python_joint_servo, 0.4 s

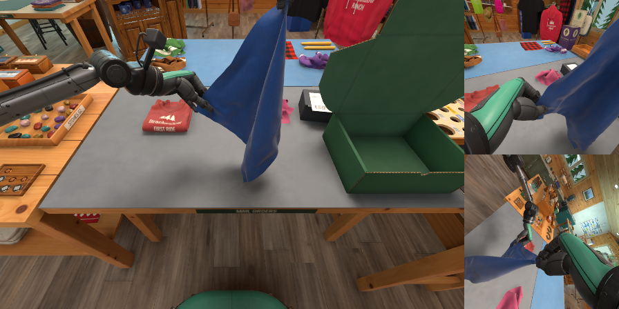R joints 119 47 -81 91 120 -69 -41, 515 -84 427, 32 9 -94, 7 99 12, 0, tips 14 43 124, 19 51 126, 4 50 125, -13 47 122, -28 49 109. L joints 80 54 -75 104 85 -40 50, 551 58 200, -12 -66 -75, -98 18 -1, 0, tips 15 -42 125, 23 -50 126, 5 -49 126, -12 -47 122, -28 -49 109. Torso joints 251. Base. Head 0 43. Camera 133 0 500, 65 0 -76, 0 -100 0
right.servo_j([2.078, 0.813, -1.408, 1.591, 2.094, -1.206, -0.716])
right.gripper.move(0.000)
right.move_thumb(0.014, 0.043, 0.124)
right.move_index(0.019, 0.051, 0.126)
right.move_middle(0.004, 0.050, 0.125)
right.move_ring(-0.013, 0.047, 0.122)
right.move_little(-0.028, 0.049, 0.109)
left.servo_j([1.390, 0.942, -1.304, 1.809, 1.490, -0.699, 0.870])
left.gripper.move(0.000)
left.move_thumb(0.015, -0.042, 0.125)
left.move_index(0.023, -0.050, 0.126)
left.move_middle(0.005, -0.049, 0.126)
left.move_ring(-0.012, -0.047, 0.122)
left.move_little(-0.028, -0.049, 0.109)
torso.move(0.251)
base.move(0.000, 0.000, 0.000)
head.move(-0.001, 0.749)

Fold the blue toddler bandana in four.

right.servo_j([2.041, 0.957, -1.411, 1.747, 2.059, -1.101, -0.619])
right.move_thumb(0.017, 0.063, 0.116)
right.move_index(0.019, 0.038, 0.120)
right.move_middle(0.005, 0.044, 0.122)
left.servo_j([1.519, 1.018, -1.323, 1.920, 1.408, -0.885, 0.952])
left.move_thumb(0.018, -0.065, 0.116)
left.move_index(0.020, -0.038, 0.121)
left.move_middle(0.004, -0.043, 0.123)
left.move_ring(-0.012, -0.048, 0.122)
left.move_little(-0.027, -0.050, 0.109)
torso.move(0.252)
